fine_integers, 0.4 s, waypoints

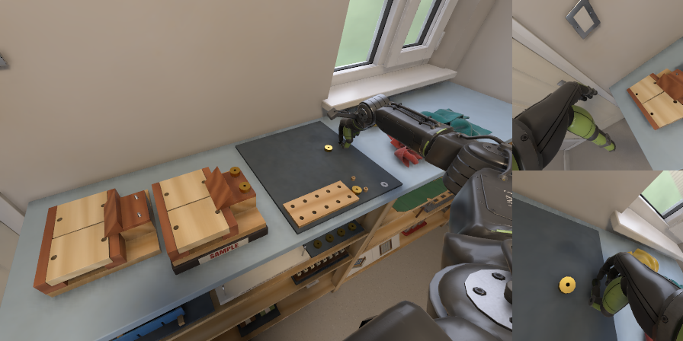R 554 -612 15, 0 0 -100, 87 -50 0, 6, tips 18 31 107, 18 61 108, 6 43 65, -10 41 59, -21 41 53. L 480 329 317, 0 0 -100, -100 0 0, 96, tips 15 12 123, 21 -106 124, 4 -106 125, -13 -107 122, -28 -104 102. Base. Camera 96 -39 517, 65 -33 -69, -45 -89 0
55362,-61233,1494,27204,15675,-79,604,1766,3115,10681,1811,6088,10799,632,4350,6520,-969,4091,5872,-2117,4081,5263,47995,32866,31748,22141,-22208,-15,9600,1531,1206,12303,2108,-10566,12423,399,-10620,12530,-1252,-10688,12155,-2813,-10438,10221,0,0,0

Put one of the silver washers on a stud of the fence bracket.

55501,-55349,5429,26793,16304,-39,233,1767,3367,10531,1810,5689,10700,630,4431,6613,-977,4103,5866,-2147,4046,5354,47931,32905,31781,22139,-22198,16,9600,1495,1149,12311,2108,-10566,12423,400,-10620,12530,-1252,-10689,12155,-2813,-10439,10221,3,2,-2
